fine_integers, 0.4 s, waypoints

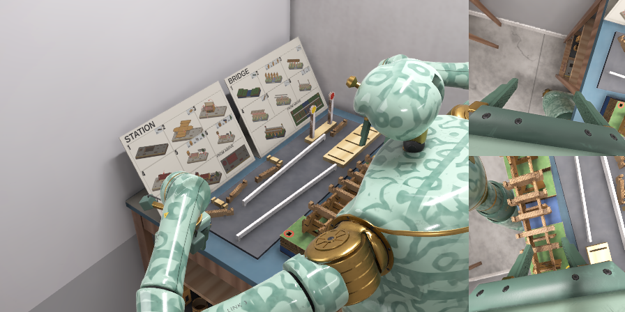R 327 -335 184, 1 32 -95, 100 -5 -1, 56. L 425 300 204, 21 0 -98, -1 -100 0, 110. Base. Camera -203 788 1037, 55 -59 -59, -75 -65 -5
32667,-33501,18370,-20970,-19932,-3392,5646,42537,29963,20435,-31240,89,-3252,11000,0,0,0

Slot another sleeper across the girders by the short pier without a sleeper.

41886,-30177,16772,-21761,-20157,-2436,1531,42620,29985,20382,-31252,92,-3238,11000,5,-9,-5
